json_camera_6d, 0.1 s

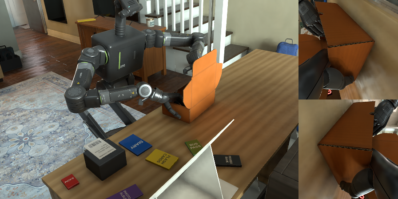R 155 69 1307, 61 78 -12, 65 -42 63, 12, tips 16 26 124, 20 53 123, 3 53 125, -13 54 122, -28 54 109. L 305 -28 1466, 63 77 -4, 62 -48 63, 13, tips 15 -41 125, 21 -70 124, 4 -69 124, -12 -68 121, -28 -71 109. Base. Camera 728, -6 -88 -48
{"right": {"position": [0.155, 0.069, 1.307], "rotation": [-0.443, 0.462, 0.768, 0.653, -0.420, 0.630], "gripper": 0.012, "thumb": [0.016, 0.026, 0.124], "index": [0.020, 0.053, 0.123], "middle": [0.003, 0.053, 0.125], "ring": [-0.013, 0.054, 0.122], "little": [-0.028, 0.054, 0.109]}, "left": {"position": [0.305, -0.028, 1.466], "rotation": [-0.467, 0.419, 0.779, 0.616, -0.478, 0.626], "gripper": 0.013, "thumb": [0.015, -0.041, 0.125], "index": [0.021, -0.070, 0.124], "middle": [0.004, -0.069, 0.124], "ring": [-0.012, -0.068, 0.121], "little": [-0.028, -0.071, 0.109]}, "base": [0.000, 0.000, 0.000]}

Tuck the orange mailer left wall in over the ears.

{"right": {"position": [0.152, 0.069, 1.304], "rotation": [-0.444, 0.494, 0.748, 0.634, -0.417, 0.652], "gripper": 0.036, "thumb": [0.016, 0.015, 0.124], "index": [0.020, 0.070, 0.125], "middle": [0.003, 0.071, 0.125], "ring": [-0.013, 0.075, 0.122], "little": [-0.028, 0.073, 0.109]}, "left": {"position": [0.308, -0.028, 1.462], "rotation": [-0.473, 0.469, 0.746, 0.635, -0.406, 0.657], "gripper": 0.043, "thumb": [0.016, -0.019, 0.124], "index": [0.021, -0.084, 0.125], "middle": [0.004, -0.082, 0.125], "ring": [-0.012, -0.080, 0.121], "little": [-0.028, -0.082, 0.109]}, "base": [0.000, 0.000, 0.000]}
